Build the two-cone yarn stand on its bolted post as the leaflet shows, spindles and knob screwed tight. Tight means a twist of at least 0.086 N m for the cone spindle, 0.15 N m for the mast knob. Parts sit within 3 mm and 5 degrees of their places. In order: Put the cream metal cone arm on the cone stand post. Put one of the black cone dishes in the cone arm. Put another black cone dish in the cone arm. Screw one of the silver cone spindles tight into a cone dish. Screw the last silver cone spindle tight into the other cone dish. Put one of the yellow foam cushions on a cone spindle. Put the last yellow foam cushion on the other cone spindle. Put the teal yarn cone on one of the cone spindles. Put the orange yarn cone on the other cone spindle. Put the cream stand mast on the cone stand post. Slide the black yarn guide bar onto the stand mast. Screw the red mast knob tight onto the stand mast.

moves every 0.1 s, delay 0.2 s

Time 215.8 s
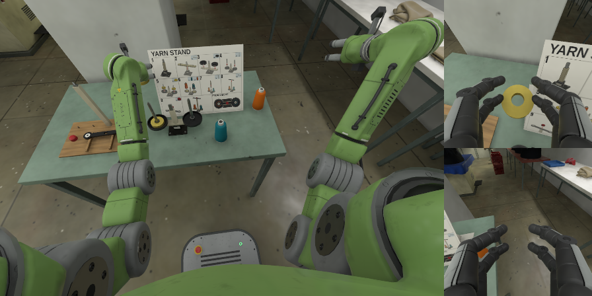C558 R599579392509553584599500489034t519476646i518526646m482525647r482475647e568600290 L415610412476558578596500529043t519529646i518471646m482467647r482533647e440609294

B497495500
B496494500
B495494500
L500499499 B496495500
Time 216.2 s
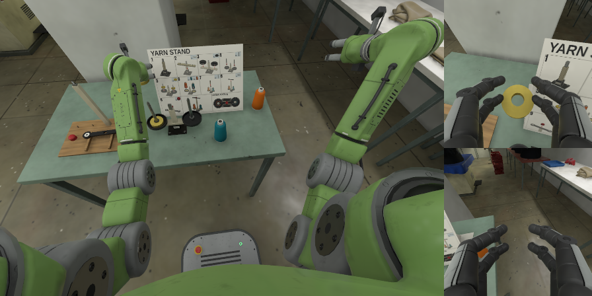C558 R599579392509553584599500489034t519476646i518526646m482525647r482475647e569600290 L415611411476558578596500529043t519529646i518471646m482467647r482533647e441609294

hold
hold
hold
hold
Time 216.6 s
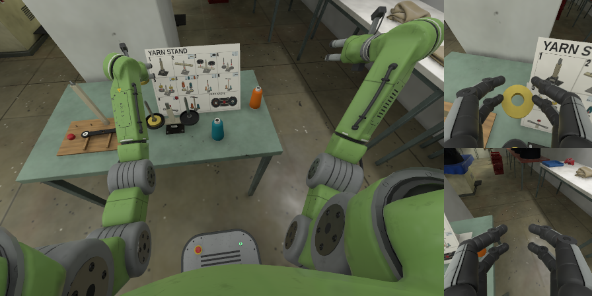C558 R599579392509553584599500489034t519476646i518526646m482525647r482475647e567600291 L415610412476557578596500529043t519529646i518471646m482467647r482533647e439609295

hold
hold
hold
hold
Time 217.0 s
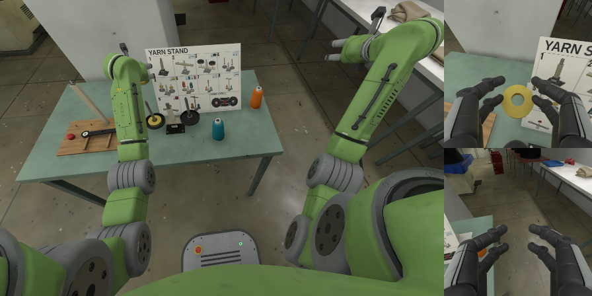C558 R599579392509553584599500489034t519476646i518526646m482525647r482475647e568600290 L415611412476558578596500529043t519529646i518471646m482467647r482533647e440609294

hold
L506498496500501500500t500504500i500496500m500537486r500463486
L514496492
L524493487500502500500r500464486
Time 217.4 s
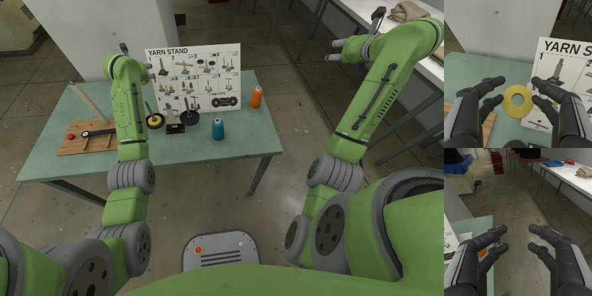C558 R599579392509553584599500489034t519476646i518526646m482525647r482475647e568600290 L415611412476558578596500529043t519529646i518471646m482467647r482533647e440609294

L532492483500504500500m500536486
L541491480500505499500
L547491478500505499500
L551491476499505500500
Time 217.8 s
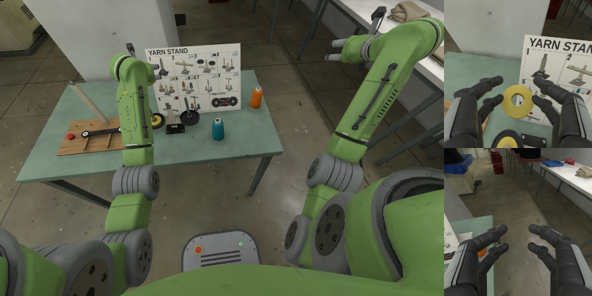C558 R599579392509553584599500489034t519476646i518526646m482525647r482475647e568600290 L427608406480557579597500524050t519533646i518467646m482467647r482533647e445612289

L552493475499506500500
L548497477499506499500m500536487r500465487
L542501480499505499500
L533507484500504499500m500535487
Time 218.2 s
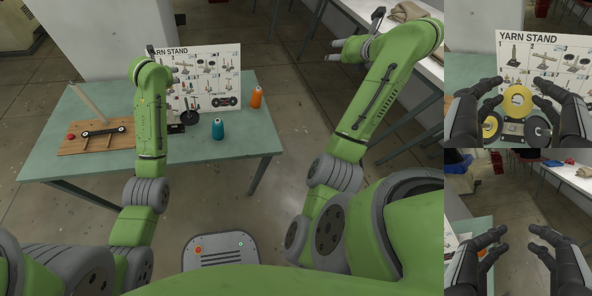C558 R599579392509553584599500489034t519476646i518526646m482525647r482475647e568600290 L447605397485558580598500518050t519533646i518467646m482467647r482533647e451613283

L523513488
L512514493499502500500
L504512497
L500507499r500466487
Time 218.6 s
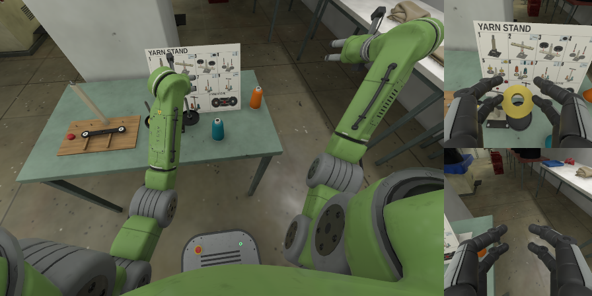C558 R599579392509553584599500489034t519476646i518526646m482525647r482475647e568600290 L462608390490558581599500512050t519533646i518467646m482467647r482533647e455617277

hold
hold
L500502498m500534487
L500506499500499500500
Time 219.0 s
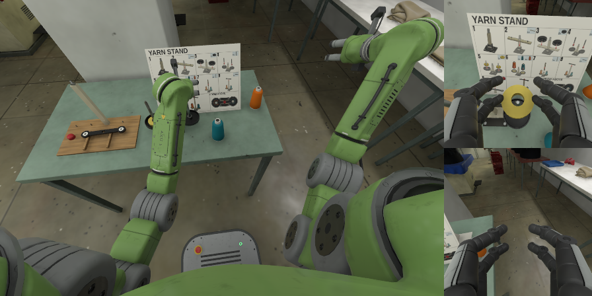C558 R599579392509553584599500489034t519476646i518526646m482525647r482475647e568600290 L463611389491559581599500511050t519533646i518467646m482467647r482533646e456618276

L499509499
L499512499
L499517499
L499522499
